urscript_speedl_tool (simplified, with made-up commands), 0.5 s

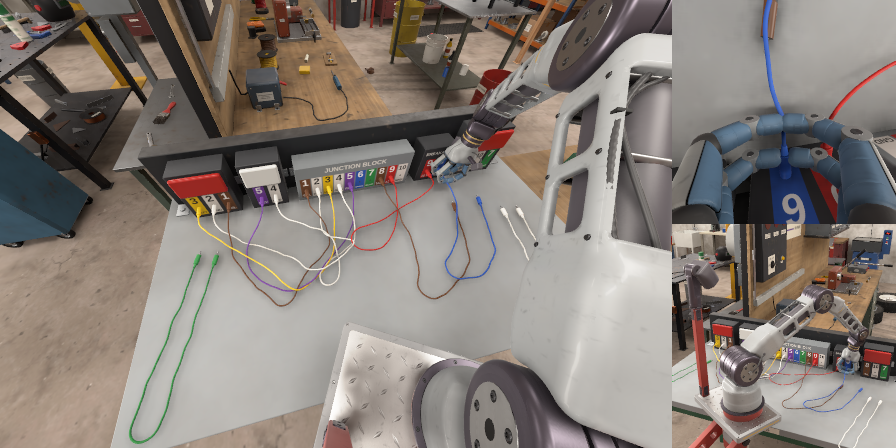R 375 559 582, -18 98 -2, -97 -18 -18, 0, tips 19 -6 130, 18 5 131, -18 11 129, -18 -10 129. Base. Head 16 55. Camera 594, 0 82 57, 100 0 0

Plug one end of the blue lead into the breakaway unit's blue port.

speedl(in_tool([0.001, -0.001, -0.011, 0.00, 0.00, 0.00]), a=5)
rq_move(202)
set_thumb([0.000, -0.060, 0.029])
set_index([0.000, 0.087, 0.045])
set_middle([0.000, 0.070, 0.040])
set_ring([0.000, -0.069, 0.039])
set_base([0.000, 0.000, 0.000])
set_head([0.00, 0.00])
